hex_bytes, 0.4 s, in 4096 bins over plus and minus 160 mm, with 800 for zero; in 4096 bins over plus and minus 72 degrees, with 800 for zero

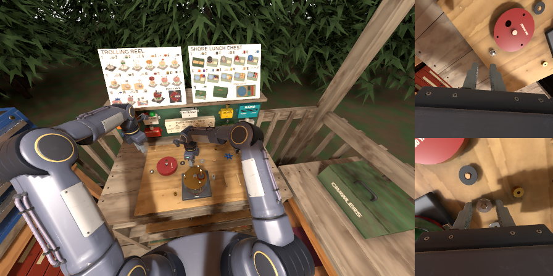R -91 691 502, 0 100 0, 21 0 98, 44. L -339 539 468, 0 100 0, 85 0 -53, 21. Base. Camera 723, 0 70 71, 100 0 0

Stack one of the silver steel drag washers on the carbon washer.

8087FD7E38027FD800FFA800800800800800800CE4800800800
